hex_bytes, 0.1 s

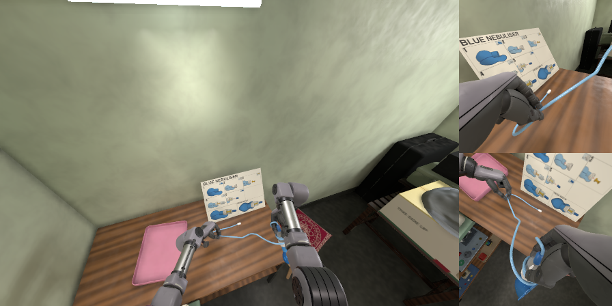R 228 725 304, 2 71 -70, -34 67 67, 26, tips 15 25 125, 22 65 125, 5 68 126, -12 43 56, -28 40 51. L -62 907 368, 49 87 -4, -26 10 -96, 0, tips 15 -37 126, 21 -53 126, 5 -51 127, -12 -43 56, -28 -40 51. Base. Head 6 40. Camera 1028, 0 64 77, 100 0 0

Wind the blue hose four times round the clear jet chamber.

7697AD6DB7C3739855E0D8008008008008008008008008008008008008008008008CB7957E77E383F83AFFF800800800800800800800800800800800800800800800800800800800800
